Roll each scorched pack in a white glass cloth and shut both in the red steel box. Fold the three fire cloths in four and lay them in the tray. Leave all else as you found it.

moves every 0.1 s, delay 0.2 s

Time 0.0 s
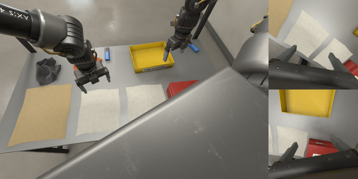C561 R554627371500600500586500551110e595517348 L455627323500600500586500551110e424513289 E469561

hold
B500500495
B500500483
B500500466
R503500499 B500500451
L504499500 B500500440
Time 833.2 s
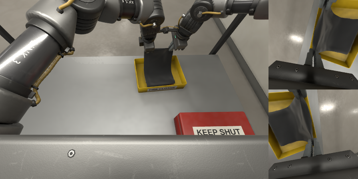C561 R552628385488595530490469594006e599536323 L519628381507594532510531406007e467539325 E500561

hold
hold
R500500500
hold
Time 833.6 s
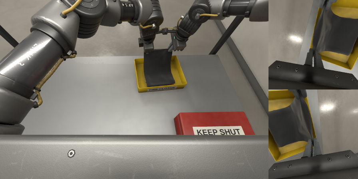C561 R552629386488595530490468594006e598537324 L519629382508595532510531405007e468541325 E500561

R500500500
hold
R500500500 L500501500
R500502500 L500502500500500501500
R500504500 L500504500
R501507499 L500507500
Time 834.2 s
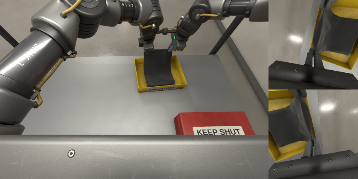C561 R552629386488595530490468594006e598537324 L519630382507595532510531405007e468541325 E500561

R501509500 L500509500500499501500
R501510500 L501510500
R501509499 L502509498
R502509496 L502509496
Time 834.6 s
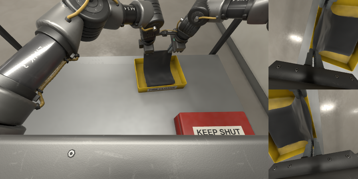C561 R552632386488595530490468594006e598539324 L519632382506595532510531405007e469543324 E500561

R502508493 L502508494e498509502
R502508490e504500498 L502508491e497509502
R502507489e505500498 L502508488e495507503
R502507487 L502507487
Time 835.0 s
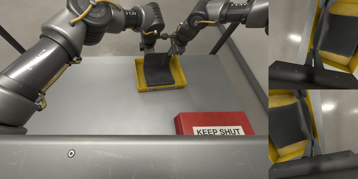C561 R553636384488595530490468594006e599541324 L519636381506595532510531405007e470546324 E500561

R503507486499500500500 L502507486
R503507485 L502506485
R503506485 L502507484
R502507484 L502507484
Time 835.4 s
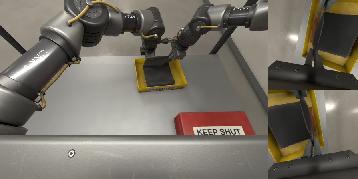C561 R554638379488595530490469595006e602542323 L520638376506595532510531405007e468548325 E500561

R502507484 L502508484
R502508484 L502508484
R503509484 L502509484
R503510485 L502509485
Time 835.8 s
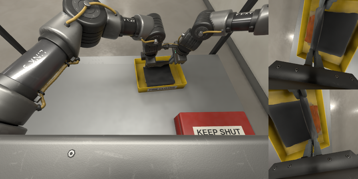C561 R555641372488595530490469595006e606543321 L521642369506595532510531405007e467549325 E500561

R502510485 L502509485
R501509485 L501509485
R502509485 L501510485499500500500
R502509486e504503499 L501510486
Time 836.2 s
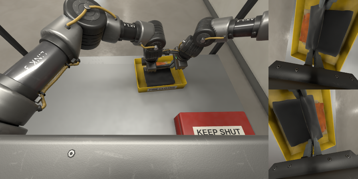C561 R556645366488595530490469595006e609546319 L522645363506595532510531405007e466551326 E500561

R502510486499500500500 L502509486
R501509486 L501509486499500500500e499511500
R501509487 L501509487e498513500
R501508489499500500500 L501508489499500500500
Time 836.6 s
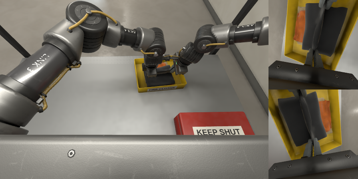C561 R557650361488595529490470595006e610548319 L523650357506595531510530405007e466555325 E500561

R501508490 L501508489499500500500
R501507490499500500500 L501508489
R501507490499500500500 L501507491499500500500
R501506491 L500505492
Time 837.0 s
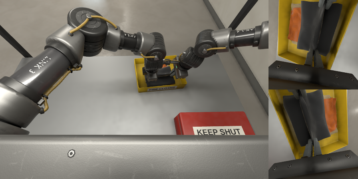C561 R557652356488595528490471595006e612550318 L523653353506595530510529405007e466558325 E500561

R501505494499500499500 L500504494499500500500
R500503496 L500503495499500500500
hold
L500501499
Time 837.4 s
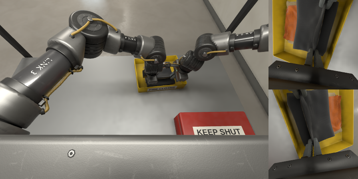C561 R557654354489596527490472596006e612551318 L523654350506596528510528404007e466559325 E500561

hold
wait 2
R500500500500500500497 L500500500500500500497
hold
R500501499500500500503 L500501499500500500503
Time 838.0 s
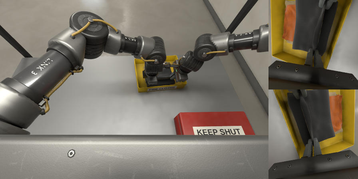C561 R557654354489596527490472596006e612551318 L523655350506596528510528404007e466559325 E500561

hold
R500502499500500500507 L500502499500500500510
R500501498 L500501498
R500501498499500500508 L500501498500500500509
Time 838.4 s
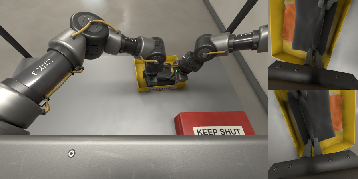C561 R557655353489596527490472596016e612551318 L524655350506596528510528404016e466560325 E500561

R500499497 L500499497499500500500
R500498496499500500505 L500498496499500500504
R500496496499500500500 L500496496499500500500
R500494496 L500494496499500500500
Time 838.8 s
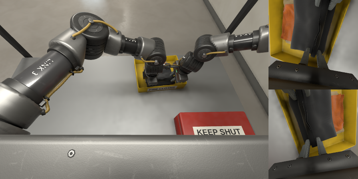C561 R557655352489596526490473596029e612551317 L524655349506596527510527404029e466560325 E500561

R501488496499500500500 L500488497
R501483496498500500504e501484500 L500483497498500500504
R500477496 L500477496
R501474496499500500508 L499474496499500499508
